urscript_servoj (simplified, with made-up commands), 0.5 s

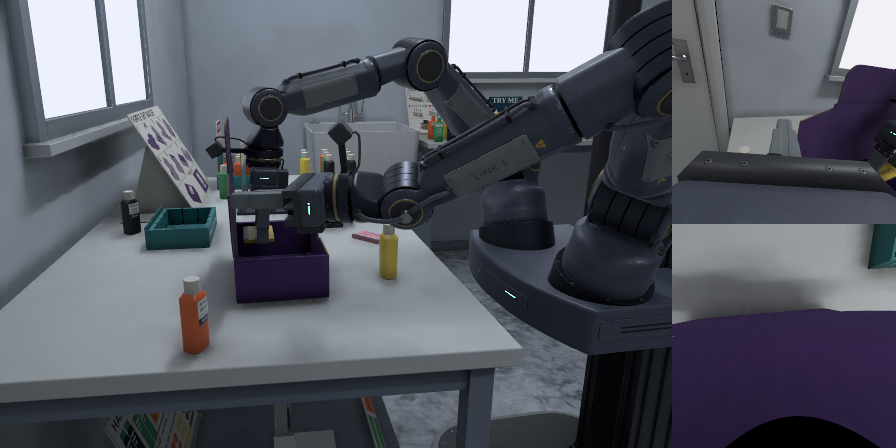R joints -31 61 -30 52 6 73 12, 627 -54 78, 7 0 -100, -1 -100 0, 84. L joints 38 39 42 105 -28 -31 -22, 661 188 190, 94 -35 -6, -35 -94 3, 0. Torso joints 395. Base. Camera 663 909 353, -17 -95 -27, -98 18 0
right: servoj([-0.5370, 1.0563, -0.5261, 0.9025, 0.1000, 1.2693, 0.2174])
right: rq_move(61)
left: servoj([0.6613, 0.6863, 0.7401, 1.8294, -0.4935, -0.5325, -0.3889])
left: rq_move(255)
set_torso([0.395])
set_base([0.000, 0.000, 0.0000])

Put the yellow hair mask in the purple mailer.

right: servoj([-0.5081, 1.1171, -0.5074, 0.9783, 0.1054, 1.1292, 0.2106])
right: rq_move(26)
set_base([0.000, 0.000, 0.0001])
